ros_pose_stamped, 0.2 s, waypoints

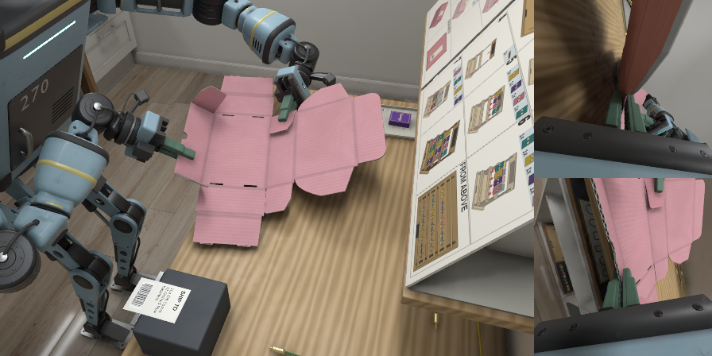R 456 -50 76, 75 29 -59, 62 -2 78, 3. L 631 120 83, 1 -98 -22, -38 -21 90, 7. Base. Camera 838 -690 682, -22 69 -69, 96 27 -3
right_pose: {position: {x: 0.4561, y: -0.0496, z: 0.0760}, orientation: {x: 0.590, y: 0.669, z: 0.402, w: 0.208}}
right_gripper: {position: 0.0027}
left_pose: {position: {x: 0.6309, y: 0.1196, z: 0.0833}, orientation: {x: 0.767, y: -0.151, z: 0.124, w: 0.611}}
left_gripper: {position: 0.0066}
base: {forward: 0.0000, left: 0.0000, turn_left: 0.000}

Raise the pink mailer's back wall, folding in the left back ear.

right_pose: {position: {x: 0.4582, y: -0.0486, z: 0.0705}, orientation: {x: 0.610, y: 0.690, z: 0.342, w: 0.185}}
right_gripper: {position: 0.0000}
left_pose: {position: {x: 0.6303, y: 0.1107, z: 0.0804}, orientation: {x: 0.746, y: -0.237, z: 0.175, w: 0.597}}
left_gripper: {position: 0.0000}
base: {forward: 0.0001, left: 0.0000, turn_left: 0.000}
